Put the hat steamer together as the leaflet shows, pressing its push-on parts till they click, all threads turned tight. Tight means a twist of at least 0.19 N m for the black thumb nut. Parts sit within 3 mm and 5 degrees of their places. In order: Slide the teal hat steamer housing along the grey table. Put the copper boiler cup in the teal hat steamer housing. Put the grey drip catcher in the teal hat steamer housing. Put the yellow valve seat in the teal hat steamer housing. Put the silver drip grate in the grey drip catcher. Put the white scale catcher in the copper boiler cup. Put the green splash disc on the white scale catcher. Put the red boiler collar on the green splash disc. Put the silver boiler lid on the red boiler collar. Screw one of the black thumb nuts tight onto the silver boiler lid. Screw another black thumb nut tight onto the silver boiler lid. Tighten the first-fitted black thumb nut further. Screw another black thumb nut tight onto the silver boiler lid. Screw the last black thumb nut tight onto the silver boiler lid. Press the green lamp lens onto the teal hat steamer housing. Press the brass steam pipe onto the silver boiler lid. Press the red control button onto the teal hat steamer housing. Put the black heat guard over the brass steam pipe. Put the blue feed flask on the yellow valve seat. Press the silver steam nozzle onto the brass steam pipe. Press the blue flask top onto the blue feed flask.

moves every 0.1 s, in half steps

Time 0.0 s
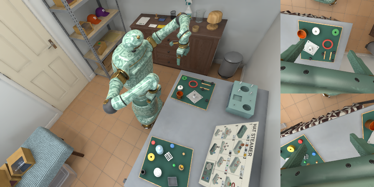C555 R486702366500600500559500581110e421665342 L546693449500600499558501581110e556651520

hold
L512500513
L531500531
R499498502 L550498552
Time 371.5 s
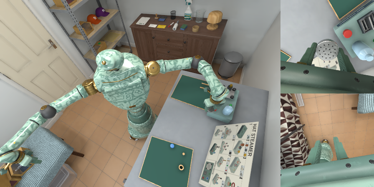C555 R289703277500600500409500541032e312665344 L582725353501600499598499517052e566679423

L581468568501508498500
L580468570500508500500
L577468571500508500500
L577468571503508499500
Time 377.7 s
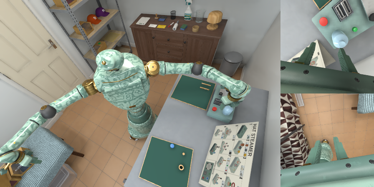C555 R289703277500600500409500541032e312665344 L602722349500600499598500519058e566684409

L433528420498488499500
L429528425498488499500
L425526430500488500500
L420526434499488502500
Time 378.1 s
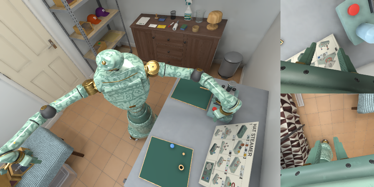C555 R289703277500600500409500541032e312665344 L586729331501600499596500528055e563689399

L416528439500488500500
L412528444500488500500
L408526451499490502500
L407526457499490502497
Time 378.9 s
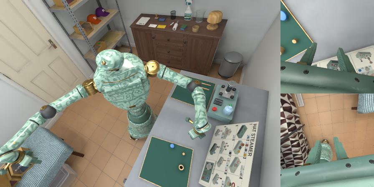C555 R289703277500600500409500541032e312665344 L546741311500600499590500544052e555696382

L400524476500488500500
L400524476500488500500
L399524473497490501500
L401526474499490502497
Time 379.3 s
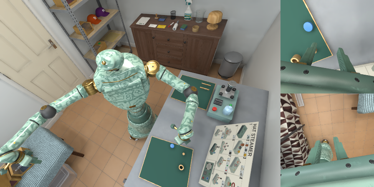C555 R289703277500600500409500541032e312665344 L523747305500600499585500552052e547700373

L416528480500490500500
L433532484500492500500
L461538491
L484540498
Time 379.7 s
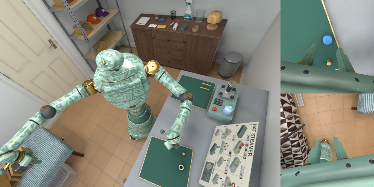C555 R289703277500600500409500541032e312665344 L509754301501600500582500557049e539704366

L496526500
hold
L502500501
hold
hold
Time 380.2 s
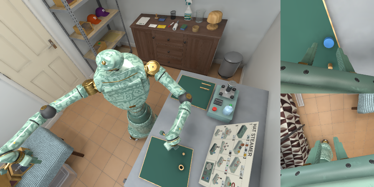C555 R289703277500600500409500541032e312665344 L508758301500600499582500557049e538706366

hold
hold
L501498503
hold
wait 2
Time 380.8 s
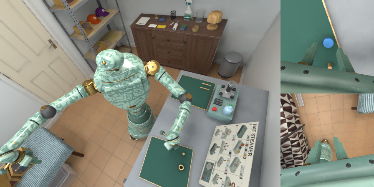C555 R289703277500600500409500541032e312665344 L508758301500600499582500557049e539706366

L500516504497500501497
L501532509e497526514
L499536508
L499530504
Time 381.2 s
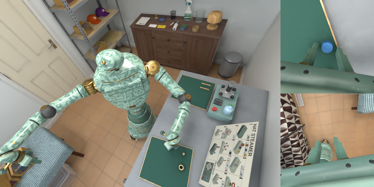C555 R289703277500600500409500541032e312664344 L508764302500600499582501557046e538710368

L499520502
L500510500
hold
hold
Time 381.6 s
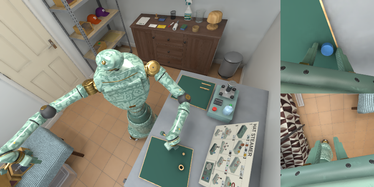C555 R289703277500600500409500541032e312664344 L508766302500600498582501557046e537712369

L500498500500500500474
hold
L500500500
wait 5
L499502502
hold
hold
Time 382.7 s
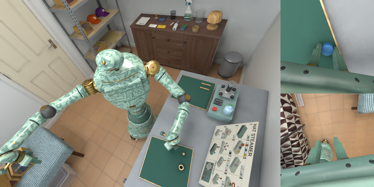C555 R289703277500600500409500541032e312664344 L508766302500600498582501557028e537711369

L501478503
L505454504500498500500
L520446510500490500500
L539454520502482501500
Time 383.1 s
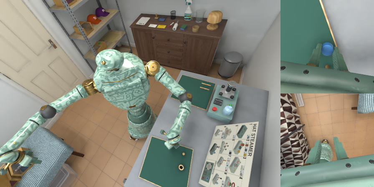C555 R289703277500600500409500541032e312664344 L510759303500600498580501559028e540708369

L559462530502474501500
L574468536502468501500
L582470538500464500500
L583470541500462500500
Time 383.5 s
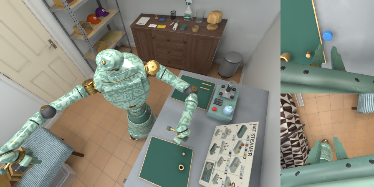C555 R289703277500600500409500541032e312664344 L525751310500600498565501576020e550701378

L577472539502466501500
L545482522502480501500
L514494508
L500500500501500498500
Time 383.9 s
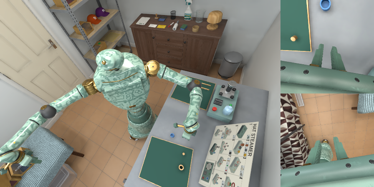C555 R289703277500600500409500541032e312664344 L536747315499600499551501586020e556697385

hold
hold
L470502510500500500530
L437504518500500500540
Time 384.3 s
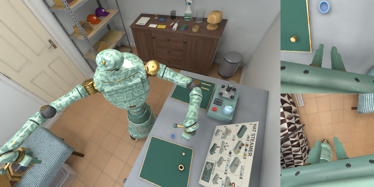C555 R290703277500600500409500541032e312664344 L533748316500600499551501586022e555698385

L414506522502500501500
L410508522
L431518518
L454528512
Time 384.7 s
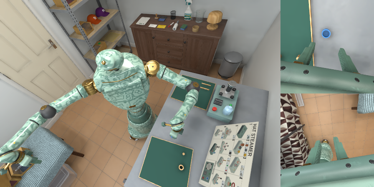C555 R289703277500600500409500541032e312664344 L516750320500600500551500586060e553699382

L478538506
L492542503
L499528502
L502508501500500500500
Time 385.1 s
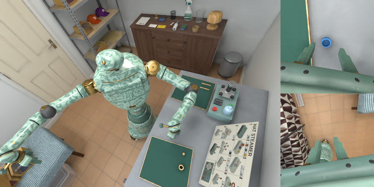C555 R289703277500600500409500541032e312664344 L513758321500600500551500586060e552703382

hold
hold
L500496500500506500488
L498494499498510499484
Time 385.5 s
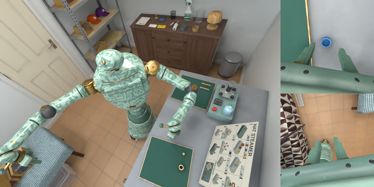C555 R289703277500600500409500541032e312664344 L513758321500600500553500585060e552703382

L496498499498510499500
L498508499
L498518499500502500500
L500526500
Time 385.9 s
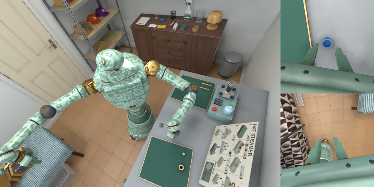C555 R289703277500600500409500541032e312664344 L512759320500600499557500582044e551704381

L500530500
L500528500
L499526502
L499520502
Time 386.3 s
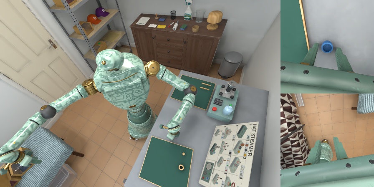C555 R289703277500600500409500541032e312664344 L512766320500600499557500582044e550708382

L500514500
L500508500
hold
hold
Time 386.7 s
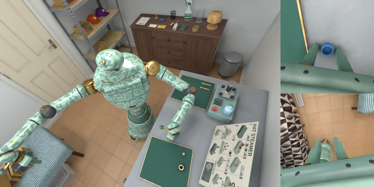C555 R289703277500600500409500541032e312664344 L512768320500600499557500582044e549709382

L500500500500500500481
hold
hold
hold
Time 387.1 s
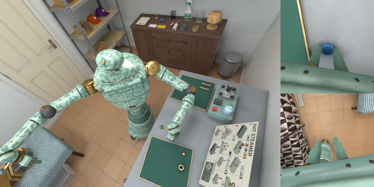C555 R289703277500600500409500541032e312664344 L512768320500600499557500582028e549709382

L501496503
L501482503500500500496
L500466500
L500458500e505486498
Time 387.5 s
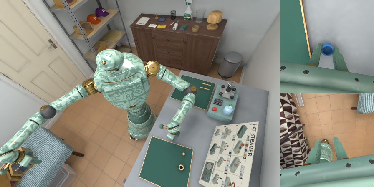C555 R289703277500600500409500541032e312664344 L512763320500600499557500582028e550707382

L500456500
L500462500
L499470502
L499484502
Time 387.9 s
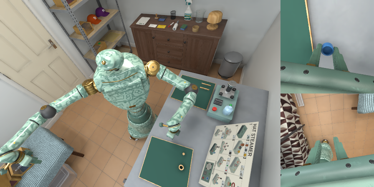C555 R289703277500600500409500541032e312664344 L512756320500600499557500582028e551703381

hold
hold
R534500507506504491503 L491470494494506509500
R572500513513506484507 L479438488489512517500
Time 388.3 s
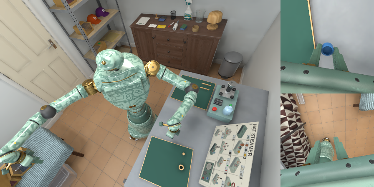C555 R294703278504600503410503543039e311665345 L511751319496600497559505580028e552702381

R598500519520508478500 L472418485485514522500
R612500522521510474504 L468410483483516526500
R616500522522512472500 L466408482483516528500
R616498522522512470505 L464414482485516528500
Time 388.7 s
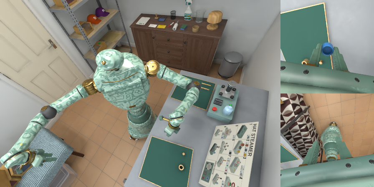C555 R318703282523596516415512551048e312666344 L504732315476596486565527571028e554697382

R617498520525512469500 L464418482485518528500e500496496
R615498519525512469504 L466424482483518528500
R613496519523512468500 L466428482483518528500
R610496520522512470505 L465432484483516528500
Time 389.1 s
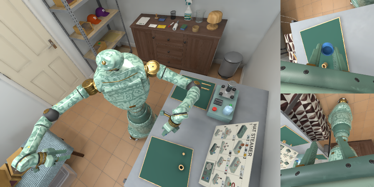C555 R343703286545584529423520561057e314670341 L496715311455587479567548557028e554696381

R607496518522512470500 L467440485483516528500
R605494518523512468503 L469450486483516528500
R604494515523512468500 L471454486483518528500
R604494515522512470500 L470456488483518528500
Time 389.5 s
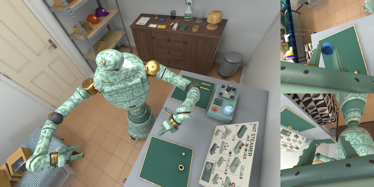C555 R365702289565566537434524571060e316679339 L490704308435572476561568541028e553698380

R607494516522512472500 L472460489483516528500
R611494518521510474500 L472464489483516528500
R616492517521510474500e528564489 L472466489483516528500e477532487
R616492516519512473500 L472470489483518528500
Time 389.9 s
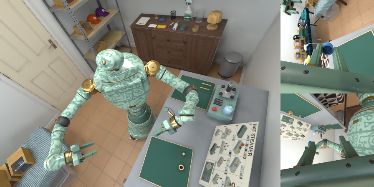C555 R390701293578547541444524579060e321691336 L483696306419554477549584523028e549703377

R614492515520512471500 L474472490483518528500
R614492515522512470500 L473474492483516526500
R611492513525514469500 L479482494488512521500
R607490512525514469500 L486490497490508515500
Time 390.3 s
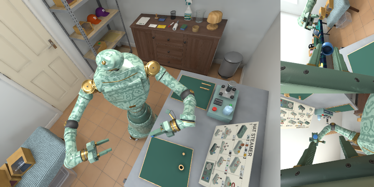C555 R414700296589522539456521587060e329705335 L479692304409537481536593509028e544709374

R603490512522512470500 L494494498494504509500
R601492512522512470500
R597492510522514470500e565570515 L499498502
R598492508523514468500e570570519
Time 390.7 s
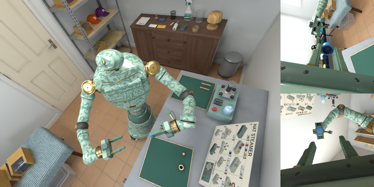C555 R436698298594496533468514594060e342719336 L478691303408534482534594507028e543710374

R597490510523514468500e574564520
R595492509524514471500e579560524
R590492507524512473500
R585490508520512476500
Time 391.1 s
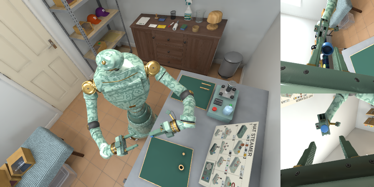C555 R456696300593471522478503597060e358731341 L478691303408534482534594507028e543710374

R572488509513508484500
R559486508506504491500
R548486508
R539486509
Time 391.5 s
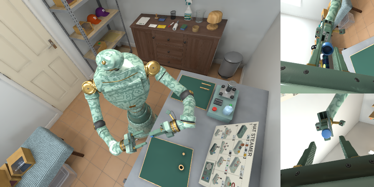C555 R468694302592465519480501598060e370734342 L478691303408534482534594507028e543710374

R523490507
R507496503
hold
hold
hold
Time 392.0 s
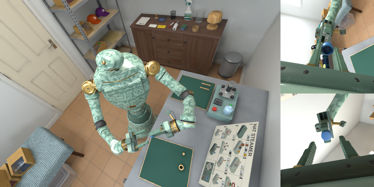C555 R470693302592465519480500598060e372733342 L478691303408534482534594507028e543710374

R516498504502502501486
R532496506
R536494508502502501500
R532492506
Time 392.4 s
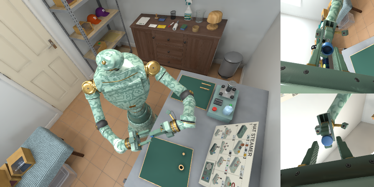C555 R477692303592465517482499598046e375733342 L478692303408534482534594507028e543710374

R522492504
R512494503
hold
hold
